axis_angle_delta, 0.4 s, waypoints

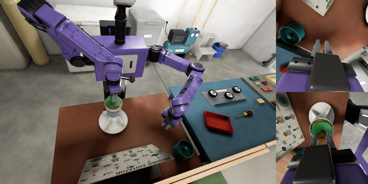R 349 -88 284, 0 0 -100, -100 -8 0, 28. L 525 183 184, 0 0 -100, -91 -42 0, 17. Base. Camera 761 -153 829, -59 29 -75, 28 95 15

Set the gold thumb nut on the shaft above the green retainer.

right position: 0.0 -0.1 -0.2; rotation: 0.00 0.00 1.00 22.1; gripper: 4.3
left position: 0.0 0.0 0.0
base: 0.0 0.0 0.0
